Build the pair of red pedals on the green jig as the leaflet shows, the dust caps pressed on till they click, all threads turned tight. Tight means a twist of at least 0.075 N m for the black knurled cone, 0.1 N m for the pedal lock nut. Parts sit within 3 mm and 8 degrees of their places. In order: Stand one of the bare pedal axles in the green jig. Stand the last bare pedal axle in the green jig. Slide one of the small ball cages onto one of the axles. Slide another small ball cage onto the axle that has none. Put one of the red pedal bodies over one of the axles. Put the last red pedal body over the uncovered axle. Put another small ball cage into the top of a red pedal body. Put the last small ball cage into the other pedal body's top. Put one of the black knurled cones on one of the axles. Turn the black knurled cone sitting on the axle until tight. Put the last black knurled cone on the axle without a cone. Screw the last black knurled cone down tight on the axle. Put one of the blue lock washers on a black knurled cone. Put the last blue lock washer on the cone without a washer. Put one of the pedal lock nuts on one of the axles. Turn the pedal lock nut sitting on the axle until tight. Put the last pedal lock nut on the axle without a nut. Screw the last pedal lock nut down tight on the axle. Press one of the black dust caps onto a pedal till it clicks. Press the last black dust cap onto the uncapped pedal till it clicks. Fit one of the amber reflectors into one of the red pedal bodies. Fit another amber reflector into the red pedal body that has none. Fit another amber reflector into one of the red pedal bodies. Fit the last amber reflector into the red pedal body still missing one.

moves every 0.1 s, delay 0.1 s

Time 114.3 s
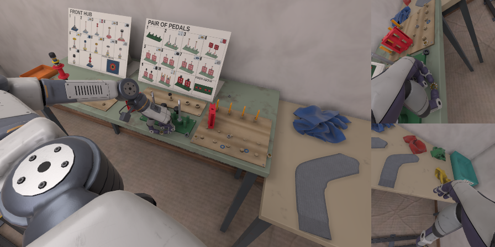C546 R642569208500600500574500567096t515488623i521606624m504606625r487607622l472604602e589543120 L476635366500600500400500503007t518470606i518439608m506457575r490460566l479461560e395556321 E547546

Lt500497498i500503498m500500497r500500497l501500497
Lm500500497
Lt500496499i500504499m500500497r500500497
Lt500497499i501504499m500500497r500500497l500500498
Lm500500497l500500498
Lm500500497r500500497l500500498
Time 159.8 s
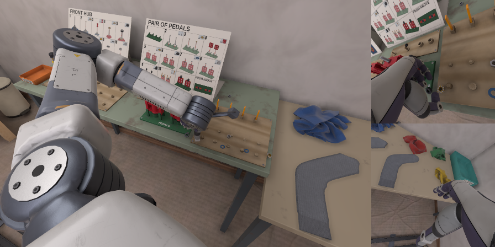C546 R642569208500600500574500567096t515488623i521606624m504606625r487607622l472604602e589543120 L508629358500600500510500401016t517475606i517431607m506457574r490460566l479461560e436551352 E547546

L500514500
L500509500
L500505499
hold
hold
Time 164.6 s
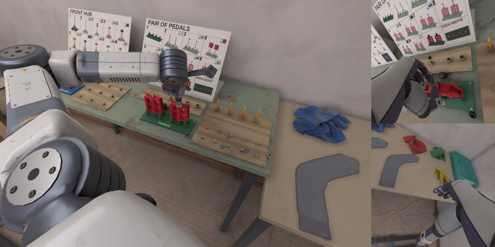C546 R642569208500600500574500567096t515488623i521606624m504606625r487607622l472604602e589543119 L493605376500600500510500401007t518468606i518438608m506455564r490458558l478459552e412552339 E547546

L500508500
L501507500
L500504500t500499500i500501500
L500502500t500501500i500499500
Lt500504501i500496500
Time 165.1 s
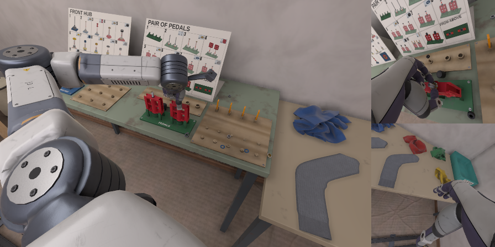C546 R642569208500600500574500567096t515488623i521606624m504606625r487607622l472604602e589543119 L493608376500600500510500401007t518468606i518438608m506455564r490458558l478459552e413552339 E547546

Lt500506501i500494500
Lt499505500i499495500m500501504r500500503l500502502
Lm500500506r500500504l501503503
Lm500500506r500501503l500501505
Lm500500506r500500502
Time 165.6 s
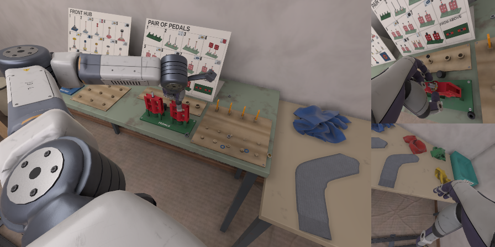C546 R642569208500600500574500567096t515488623i521606624m504606625r487607622l472604602e589543119 L493608376500600500510500401015t517475607i517432608m506456570r490459561l479462555e413552339 E547546

Lr500500502l500500503
Ll501500502
Lm500500501r499500502
Lm500500501r499500502l500500501
L500498500l500500501
L499487500r500500502
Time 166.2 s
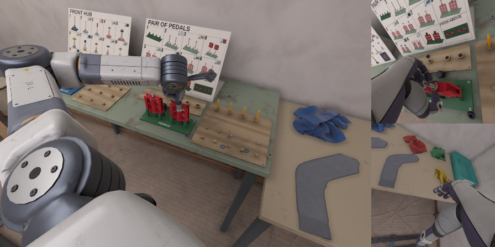C546 R642569208500600500574500567096t515488623i521606624m504606625r487607622l472604602e589543119 L493608376500600500510500401015t517475606i517432608m506456574r490459564l479461559e413552339 E547546

L499476499t500501500i500499500r500501501
L504477497500501501500
L512484494500502502500r500501501
Re500500501 L527492488499505504500e527485518
L542498481499508506500
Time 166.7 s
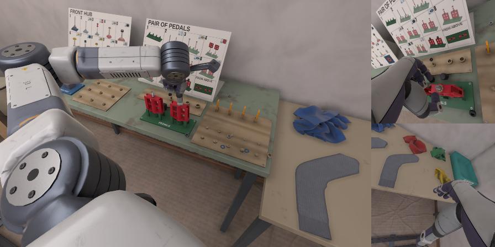C546 R642569208500600500574500567096t515488623i521606624m504606625r487607622l472604602e590543120 L496599374498600500508500400017t517475606i517431608m506456574r490460566l479461560e418549343 E547546

L549503478500509508500
L551509476500509508500
L550513476500509507500e563484520
L549517476500509507500e565487515
L549519477501509507500
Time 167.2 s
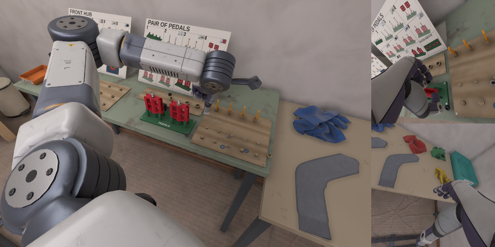C546 R642569208500600500574500567096t515488623i521606624m504606625r487607622l472604602e589543120 L521603362485599501492500400017t517475606i517431608m506456574r490460566l479461560e449540354 E547546

L548520478501509507500
L548520477501510506500
L547520477501509506500e561502496
L547520477501509506500
L548520476502509507500
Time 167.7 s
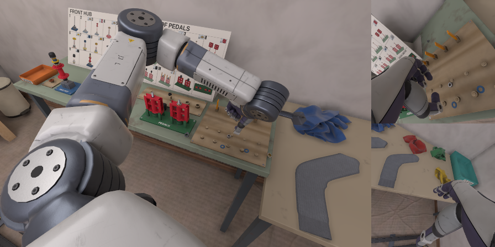C546 R642569208500600500574500567096t515488623i521606624m504606625r487607622l472604602e590543120 L546613350473596507475500403017t517475606i517431608m506456574r490460566l479461560e483541354 E547546

L548520476502509506500
L546520478502509506500e554510479
L539517481502507505500
L530513485502506503500
L517507492
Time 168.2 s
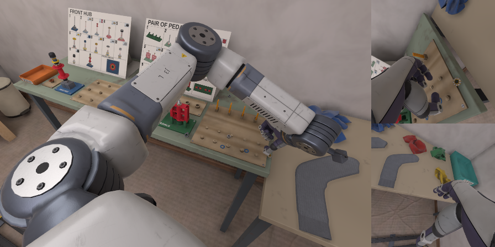C546 R642569208500600500574500567096t515488623i521606624m504606625r487607622l472604602e589543120 L569623339463592515461499408017t517475606i517431608m506456574r490460566l479461560e509547343 E547546

L505502498500501500500
hold
hold
hold
hold
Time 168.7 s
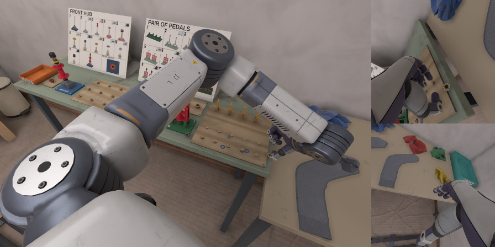C546 R642569208500600500574500567096t515488623i521606624m504606625r487607622l472604602e589543119 L571624338463592516459500409017t517475606i517431608m506456574r490460566l479461560e511547343 E547546

L500509500503500505500
L500518501504500509500
L500521500503500508500
L500519500502500504500
L500514500
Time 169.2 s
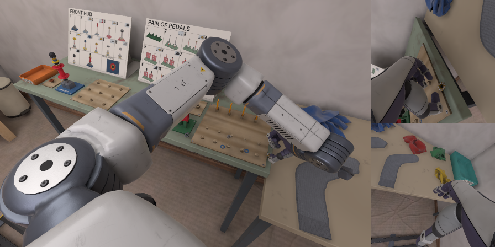C546 R642569208500600500574500567096t515488623i521606624m504606625r487607622l472604602e589543120 L571631338454587520459500409017t517475606i517431608m506456574r490460566l479461560e516552339 E547546

L499509500
L500504501
L500502500
hold
Lt501495500i501505500
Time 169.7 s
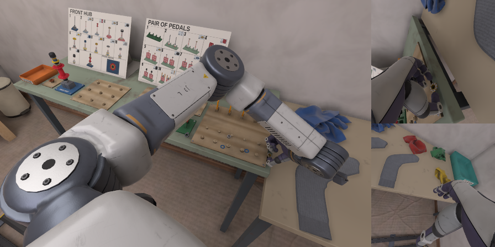C546 R642569208500600500574500567096t515488623i521606624m504606625r487607622l472604602e589543120 L571634338454587520459500409017t517475606i517431608m506456574r490460566l479461560e516554339 E547546

hold
Li501505500
Lt500498500i500505500
Li500505500
Lt500498500i500505500
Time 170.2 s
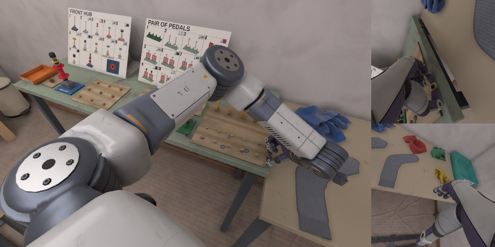C546 R642569208500600500574500567096t515488623i521606624m504606625r487607622l472604602e589543120 L571634338454587520459500409008t518470607i518438608m506456574r490460566l479461560e516554339 E547546

Lt500501499i500501499
Lt500498498i500502498m500500498r500499498l500500499
Lt500497498i500503498m500500497r500500497l501500497
Li501504499m500500497
Lm500500497r500500497l501499497
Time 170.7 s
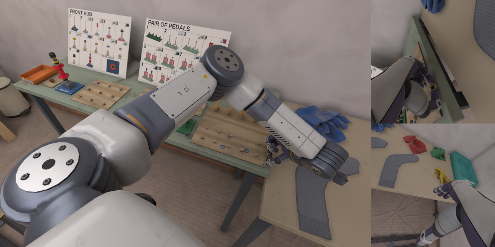C546 R642569208500600500574500567096t515488623i521606624m504606625r487607622l472604602e589543120 L571634338454587520459500409007t517470606i518439608m506456572r490460564l479461558e516554339 E547546

Lt500498499m500500497r500500497l501500497
Lt500499499i500504498m500500497
L499500501t500498499m500500497r500499497l500499498
L497493502m500500497e497492503
L493483504500501499500t500499499e490484507
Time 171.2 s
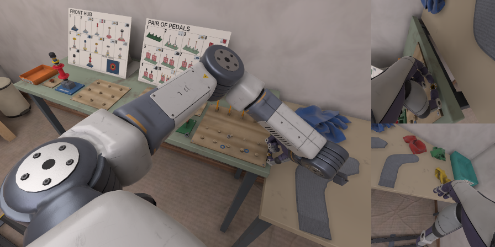C546 R642569208500600500574500567096t515488623i521606624m504606625r487607622l472604602e589543120 L571634338454587520459500409007t518469606i518439608m506456567r490460560l479460554e516553339 E547546

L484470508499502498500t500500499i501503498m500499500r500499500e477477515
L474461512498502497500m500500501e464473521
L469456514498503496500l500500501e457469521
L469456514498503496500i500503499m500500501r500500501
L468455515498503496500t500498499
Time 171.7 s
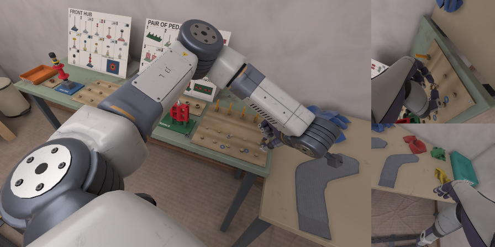C546 R642569208500600500574500567096t515488623i521606624m504606625r487607622l472604602e589543119 L558614344461590520455500411007t518470606i518439608m506456567r490459560l478460554e498539349 E547546

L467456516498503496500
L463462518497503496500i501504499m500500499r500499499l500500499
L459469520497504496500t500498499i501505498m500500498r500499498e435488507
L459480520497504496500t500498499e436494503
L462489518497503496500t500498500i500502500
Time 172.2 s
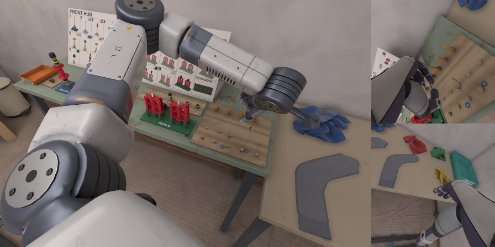C546 R642569208500600500574500567096t515488623i521606624m504606625r487607622l472604602e589543119 L541596353469593518450500414003t518468606i519443607m506456566r490458559l478460554e465531354 E547546

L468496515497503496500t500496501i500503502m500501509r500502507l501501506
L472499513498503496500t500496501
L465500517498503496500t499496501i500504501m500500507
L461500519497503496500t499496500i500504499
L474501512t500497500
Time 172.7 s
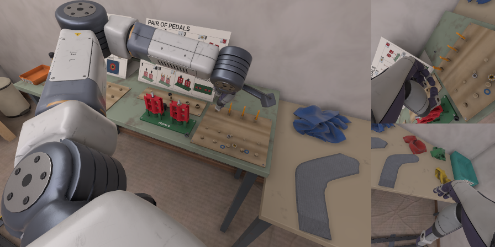C546 R642570208500600500574500567096t515488623i521606624m504606625r487607622l472604602e589543120 L522595361477596515445500417000t517463607i519447608m506457574r490460566l479461559e435540350 E547546

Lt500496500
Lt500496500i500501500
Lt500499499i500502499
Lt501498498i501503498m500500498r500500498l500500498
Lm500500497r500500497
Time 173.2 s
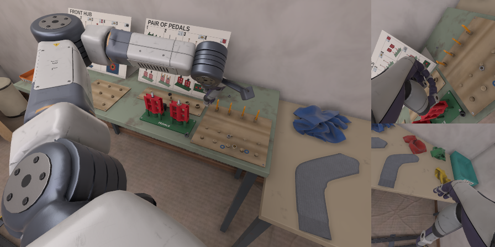C546 R641570208500600500574500567096t515488623i521606624m504606625r487607622l472604602e589543120 L519595363478597514444500417000t517460607i519448608m507457574r490460566l479461559e432541350 E547546

L501500499r500500498
L510502493498498497500t500502500i499498500m500500499
L520506487497496495500t499509502i498489501m500500502r500500502l500500501
L526517483496495493500t500514501i498483500l500500502
L527528482496494493500t500513501i498485500
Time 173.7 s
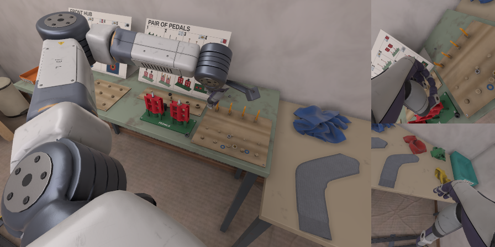C546 R642569208500600500574500567096t515488623i521606624m504606625r487607622l472604602e589543120 L526598358484598510448500415005t517468608i518439608m507457573r490460565l478461558e439540352 E547546

L524535483496494493500m500500501r500500501
L523538484496495493500t500503499e530508507
L523538484496495493500e528510507
L522535485497495493500e527512506
L518530487497496494500
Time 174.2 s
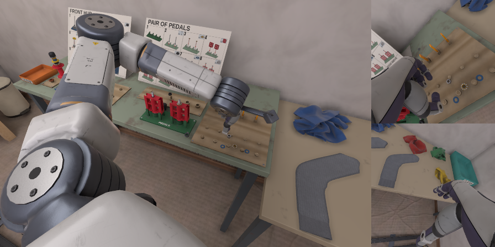C546 R642569208500600500574500567096t515488623i521606624m504606625r487607622l472604602e589543120 L538616350495600502456500410017t517475607i517431608m507457574r490460566l478461559e455545356 E547546

L513523491498497495500
L507512495
hold
hold
hold
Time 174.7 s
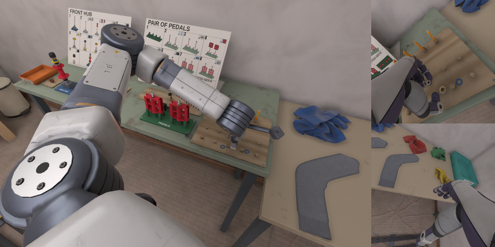C546 R642569208500600500574500567096t515488623i521606624m504606625r487607622l472604602e589543120 L543624347500600500459500409017t517475606i517431608m507457574r490460566l478461559e460548356 E547546

hold
L501509500
L502519500
L501522501
L500519501
L500515500e505504501
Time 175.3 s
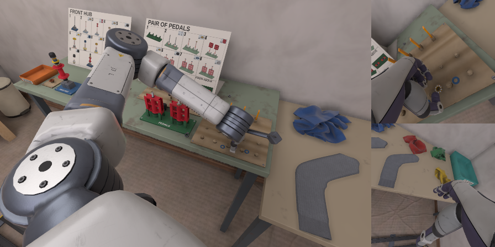C546 R642569208500600500574500567096t515488623i521606624m504606625r487607622l472604602e589543119 L543631347500600500459500409017t517475606i517431608m507457574r490460566l478461559e462552356 E547546

L500510500
hold
L500502500
Lt500495500i500505500
hold
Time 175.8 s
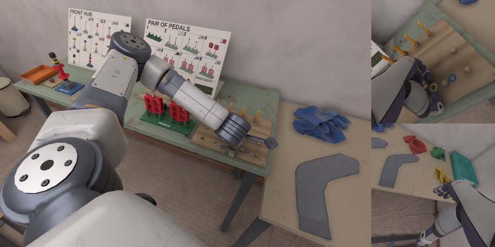C546 R642569208500600500574500567096t515488623i521606624m504606625r487607622l472604602e589543120 L543634347500600500459500409015t517475606i517432607m507457574r490460566l478461559e463553357 E547546

hold
Li500504500
Li500504500
Lt500498500i500504501
Lt500497500i500504501
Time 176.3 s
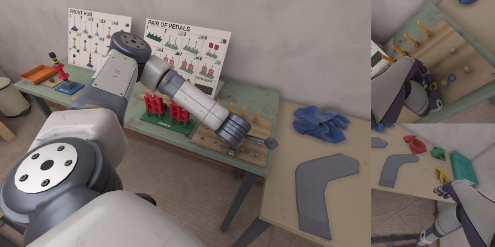C546 R642569208500600500574500567096t515488623i521606624m504606625r487607622l472604602e589543120 L543634347500600500459500409008t517470606i518438607m507457574r490460566l478461559e463553357 E547546

Lt500498500i500500501
Lt500499499i500502499
Lt501497498i501503498m500500497r500500497l501500497
hold
Lt501496499i501505499m500500497r500500497
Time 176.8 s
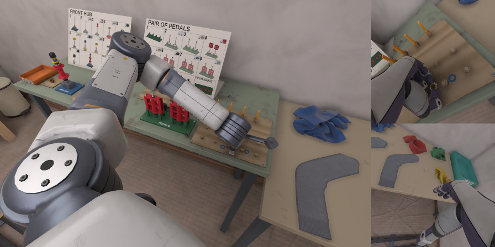C546 R642569208500600500574500567096t515488623i521606624m504606625r487607622l472604602e589543120 L543634347500600500459500409006t518469606i518439607m507457572r490460564l479461558e463553357 E547546

Lt500497499m500500497r500500497l500500498
Lm500500497l500500498
Lm500500497r500500497l500500498
L499500500m500500497l500499498
L497493501
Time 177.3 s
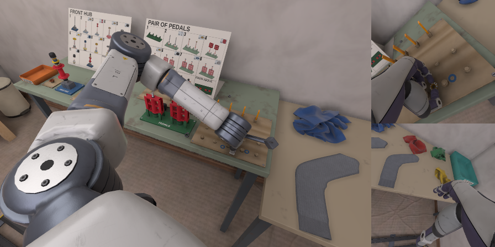C546 R642569208500600500574500567096t515488623i521606624m504606625r487607622l472604602e589543120 L543634347500600500459500409006t518469607i518439608m507457567r491460560l479460554e463553357 E547546

L494483503m500499498r499499498l500499498
L487470507
L480460511
L475455513i501505497m500500499r500498499e458481493
L474454514
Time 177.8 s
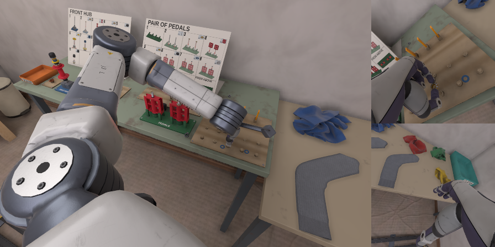C546 R642569208500600500574500567096t515488623i521606624m504606625r487607622l472604602e589543119 L536620350500600500459500409006t518469607i518439609m507456565r490459558l478459552e448546355 E547546

L472456516
L468459518
L462468520
L457478523
L454488525
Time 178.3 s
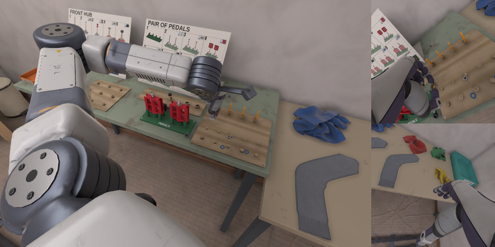C546 R642570208500600500574500567096t515488623i521606624m504606625r487607622l472604602e589543119 L517599361500600500459500409006t518469607i518439608m507456564r490458557l478459552e422547346 E547546

L452496526
L452500526
L451500527e464524466
L451500527e469524467
L451500526e475520469
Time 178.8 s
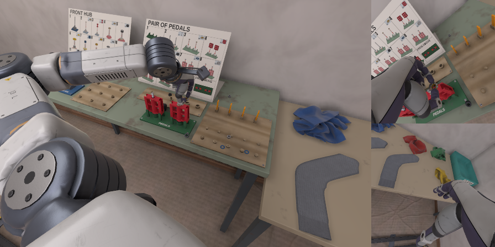C546 R642569208500600500574500567096t515488623i521606624m504606625r487607622l472604602e589543120 L491597375500600500459500409006t518469607i518439608m507456564r490458557l478459552e401558328 E547546

L452500526e479516471
L452501526e483515474
L460500522e489511481
L469500517e493507487
L483500509
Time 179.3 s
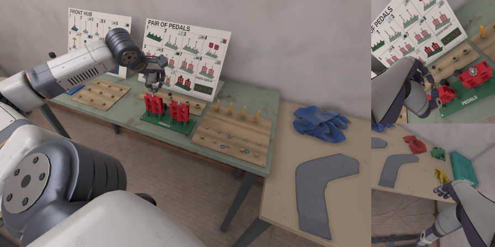C546 R642569208500600500574500567096t515488623i521606624m504606625r487607622l472604602e589543119 L469598387500600500459500409006t518469607i518439608m507456564r490458557l478459552e393565316 E547546

L495500503
hold
hold
L500509500
L500516500
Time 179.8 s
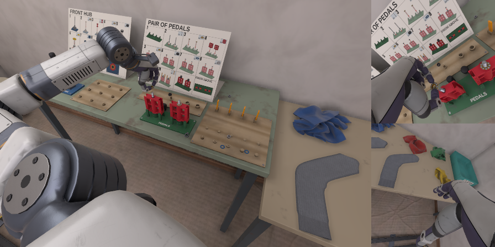C546 R642570208500600500574500567096t515488623i521606624m504606625r487607622l472604602e589543120 L467599388500600500459500409006t518469607i518439608m507456564r490458557l478459552e393565316 E547546

L500515500
L500510500
L500507500
L500506500
hold
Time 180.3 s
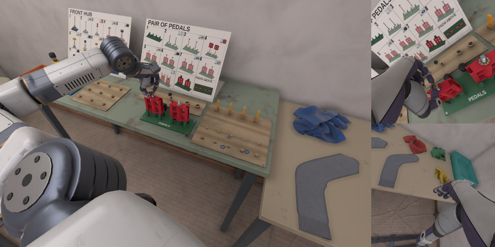C546 R642570208500600500574500567096t515488623i521606624m504606625r487607622l472604602e589543120 L467605388500600500459500409006t518469607i518439608m507456564r490458557l478459552e392565315 E547546

L500501500
hold
hold
L500503500
L500506500t499497499i501505497
L500508500
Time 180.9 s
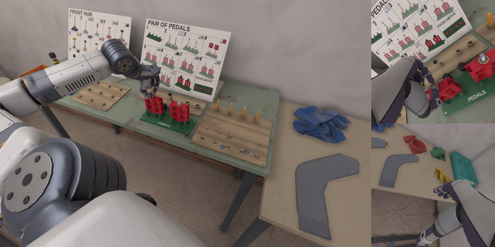C546 R642570208500600500574500567096t515488623i521606624m504606625r487607622l472604602e589543120 L467606388500600500459500409006t518469607i518439608m507456564r490458557l478459552e392565315 E547546

L500508500t499498499i500504497
L500505500t500499499i500501499
Lt501501499i500499500
Lt501504500i500496500
Lt500506500i500494500
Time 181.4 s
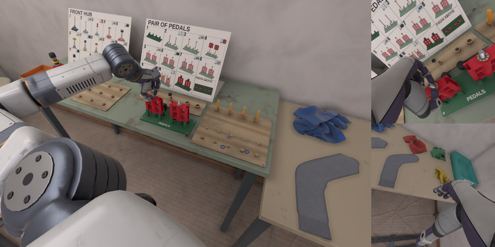C546 R642570208500600500574500567096t515488623i521606624m504606625r487607622l472604602e589543119 L467608388500600500459500409008t518470606i518438608m507456564r490458557l478459552e392565315 E547546

Lt499503500i499494500m500500502r500500502l500500502
Li499497500m500501506
Lm500501507r500503504l501503503
Lm500500506r500503504l501502503
Lm500500504r500502504l501501503
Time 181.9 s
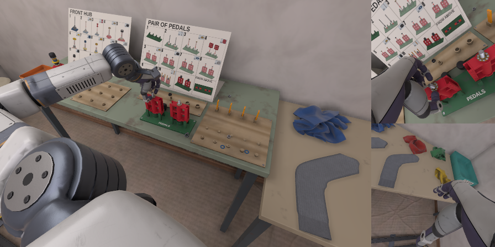C546 R642570208500600500574500567096t515488623i521606624m504606625r487607622l472604602e589543119 L467608388500600500459500409014t517473606i517433608m507457572r490461562l479462556e392565315 E547546

Ll500500502
Lr500500502l500500502
Lr500500502
L500498500l500500502
L499488500m500500501r500499501e501502501
L499478501t500501500i500499500r500499501e502504502
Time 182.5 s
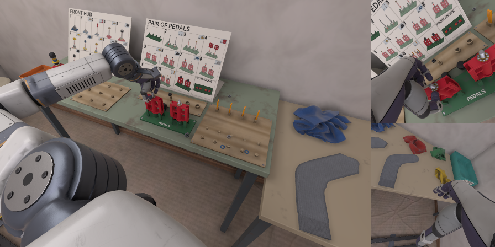C546 R642569208500600500574500567096t515488623i521606624m504606625r487607622l472604602e589543119 L467605388500600500459500409013t517473606i517433608m507457574r490460565l478461559e392565315 E547546

L500477503500501500500
L502483508500503500500t500501500
L507492520500508501500
L512501532500513500500
L514515538500515500500
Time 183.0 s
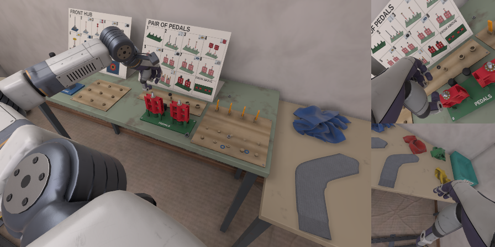C546 R642570208500600500574500567096t515488623i521606624m504606625r487607622l472604602e589543120 L471600398500600500447500415015t517474606i517432608m507457574r490460566l478461560e396563321 E547546

L514527538500515500500
L513532536500515500500
L513533536500515500500
L513534536500515500500
L513533535501514500500
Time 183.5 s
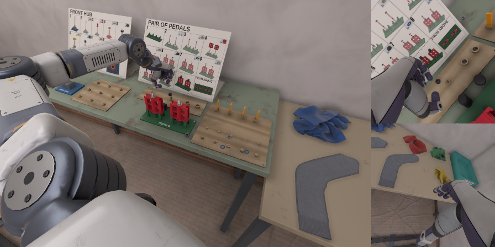C546 R642569208500600500574500567096t515488623i521606624m504606625r487607622l472604602e589543120 L477615415500600499428499431015t517474606i517432608m507457574r490460566l478461560e410554337 E547546

L510528530501511500500
L507521523501508500500
L504511512501505499500
hold
L500500500
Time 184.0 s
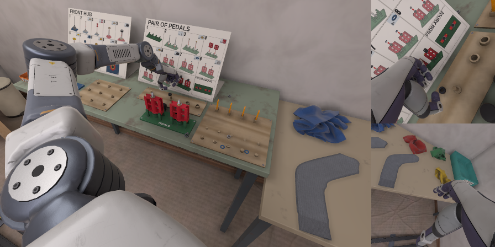C546 R642570208500600500574500567096t515488623i521606624m504606625r487607622l472604602e589543119 L481624425500600500419500441015t517474606i517432608m507457574r490460566l478461560e422551345 E547546

hold
hold
L500509500
L499518499
L499522499
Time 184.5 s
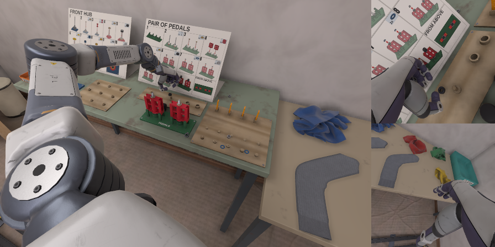C546 R642570208500600500574500567096t515488623i521606624m504606625r487607622l472604602e589543120 L481628425500600500419500441015t517474606i517432608m507457574r490460566l478461560e423552346 E547546

L500519500
L501515500
L500510500
L500505500
hold
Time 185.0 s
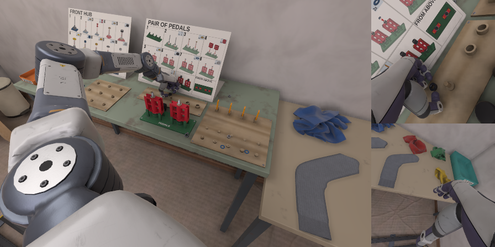C546 R642570208500600500574500567096t515488623i521606624m504606625r487607622l472604602e589543120 L481634425500600500419500441015t517474606i517432607m507457574r490460566l478461560e425554347 E547546

hold
Lt500495500i500505500
hold
L499501500
Li500504501
Li500504501
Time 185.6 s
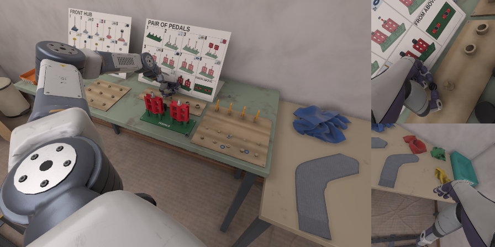C546 R642570208500600500574500567096t515488623i521606624m504606625r487607622l472604602e589543120 L481634425500600500419500441008t517470606i518437607m507457574r490460566l478461560e425554347 E547546

Lt500498500i500505500
Lt500499500i500501500
Lt500499499i500502499m500500499r500500499l500499499
Lt501498498i501503498m500500497r500500497l501500497
Ll501499497
L500501500t500497499m500500497r500500497
